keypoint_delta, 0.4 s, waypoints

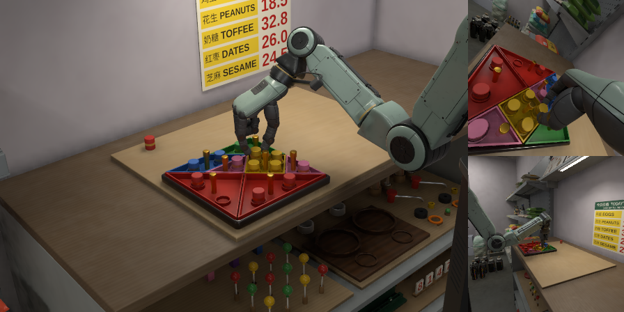R 21 659 1303, -4 100 -1, -96 -5 -28, 11, tips 20 34 149, 21 75 150, 8 53 81, -14 49 71. Base. Camera 726, -2 46 89, 100 4 0

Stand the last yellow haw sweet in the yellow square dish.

R500509500504500502495499499t500499500i500501500m500500500r500500501 B500500500
